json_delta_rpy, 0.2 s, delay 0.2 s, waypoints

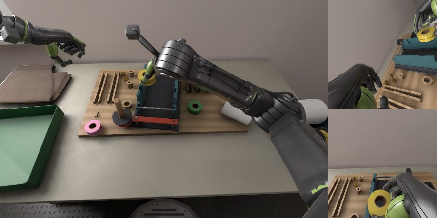R 510 56 204, 20 52 -83, 94 -35 0, 33, tips 15 14 124, 15 80 125, 6 45 62, -10 43 56, -22 42 51. L 567 306 220, 7 -18 -98, -70 69 -18, 11, tips 17 -28 106, 18 -66 107, 6 -43 74, -10 -40 66, -21 -39 59. Base. Head 0 52. Camera 98 2 545, 62 0 -79, 0 -100 0

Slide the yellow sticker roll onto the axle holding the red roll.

{"right": {"position": {"x": -56.9, "y": 78.6, "z": -11.0}, "rotation": {"roll": -0.2, "pitch": 0.3, "yaw": -2.5}, "grip": 0.19, "thumb": {"thumb_x": 0.9, "thumb_y": 21.4, "thumb_z": -3.8}, "index": {"index_x": 1.8, "index_y": -20.7, "index_z": -3.9}, "middle": {"middle_x": 0.0, "middle_y": 0.0, "middle_z": -0.1}, "ring": {"ring_x": -0.1, "ring_y": 0.3, "ring_z": -0.2}, "little": {"little_x": 0.7, "little_y": -1.1, "little_z": 1.2}}, "left": {"position": {"x": -0.4, "y": -0.7, "z": 0.2}, "thumb": {"thumb_x": 0.2, "thumb_y": 0.7, "thumb_z": 0.2}, "index": {"index_x": -0.5, "index_y": -0.5, "index_z": -0.2}, "middle": {"middle_x": 0.0, "middle_y": -0.1, "middle_z": 0.2}, "ring": {"ring_x": 0.0, "ring_y": 0.0, "ring_z": -0.4}, "little": {"little_x": 0.2, "little_y": 0.0, "little_z": 0.1}}, "base": {"forward": 0.4, "left": -0.7, "turn_left": 0.0}, "head": {"pan": -0.3, "tilt": 0.0}}
